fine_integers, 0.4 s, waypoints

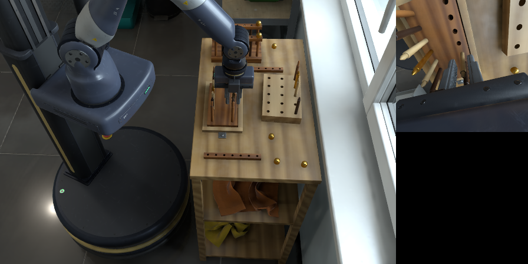R 435 171 68, 0 0 -100, 91 41 0, 22. Base. Camera 749 -577 992, -31 51 -80, 88 47 -4
43506,17060,6836,16978,26382,-31,2177,0,0,0

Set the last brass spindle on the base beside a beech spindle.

43922,17447,13658,16975,26386,-10,2177,-6,8,0
